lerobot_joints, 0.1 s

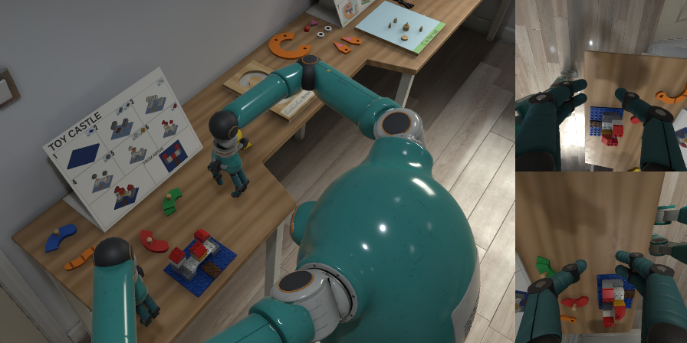R joints 92 48 -68 108 85 -91 -96, 439 -79 123, -1 0 -100, -100 10 1, 41, tips 0 -30 145, 12 28 147, -12 28 146. L joints 73 93 -55 120 -85 83 41, 406 339 156, 0 -1 -100, 99 -10 0, 40, tips 0 29 146, 12 -28 147, -12 -28 146. Torso joints 443. Base. Camera -56 599 1195, 32 -55 -77, -86 -52 1
{"right_j1.pos": 91.6, "right_j2.pos": 48.0, "right_j3.pos": -68.3, "right_j4.pos": 107.9, "right_j5.pos": 85.2, "right_j6.pos": -90.8, "right_j7.pos": -95.5, "right_grip.pos": 32, "right_thumb_x.pos": 0.0, "right_thumb_y.pos": -29.6, "right_thumb_z.pos": 145.3, "right_index_x.pos": 11.5, "right_index_y.pos": 28.4, "right_index_z.pos": 146.6, "right_middle_x.pos": -11.5, "right_middle_y.pos": 28.3, "right_middle_z.pos": 146.4, "left_j1.pos": 73.1, "left_j2.pos": 92.6, "left_j3.pos": -55.5, "left_j4.pos": 119.6, "left_j5.pos": -84.5, "left_j6.pos": 83.0, "left_j7.pos": 40.6, "left_grip.pos": 32, "left_thumb_x.pos": 0.0, "left_thumb_y.pos": 29.1, "left_thumb_z.pos": 145.8, "left_index_x.pos": 11.5, "left_index_y.pos": -28.1, "left_index_z.pos": 146.9, "left_middle_x.pos": -11.5, "left_middle_y.pos": -28.5, "left_middle_z.pos": 146.3, "t1.pos": 442.6, "forward.pos": 0.0, "left.pos": 0.0, "turn_left.pos": 0.0}

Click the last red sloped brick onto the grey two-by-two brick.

{"right_j1.pos": 91.6, "right_j2.pos": 48.0, "right_j3.pos": -68.3, "right_j4.pos": 107.9, "right_j5.pos": 85.2, "right_j6.pos": -90.8, "right_j7.pos": -95.5, "right_grip.pos": 33, "right_thumb_x.pos": 0.0, "right_thumb_y.pos": -28.9, "right_thumb_z.pos": 145.6, "right_index_x.pos": 11.5, "right_index_y.pos": 29.0, "right_index_z.pos": 146.5, "right_middle_x.pos": -11.5, "right_middle_y.pos": 28.4, "right_middle_z.pos": 146.4, "left_j1.pos": 71.5, "left_j2.pos": 92.9, "left_j3.pos": -56.0, "left_j4.pos": 119.2, "left_j5.pos": -85.7, "left_j6.pos": 81.4, "left_j7.pos": 39.6, "left_grip.pos": 32, "left_thumb_x.pos": 0.0, "left_thumb_y.pos": 29.1, "left_thumb_z.pos": 145.9, "left_index_x.pos": 11.5, "left_index_y.pos": -28.2, "left_index_z.pos": 146.9, "left_middle_x.pos": -11.5, "left_middle_y.pos": -28.3, "left_middle_z.pos": 146.2, "t1.pos": 442.5, "forward.pos": 0.0, "left.pos": -0.2, "turn_left.pos": 0.0}
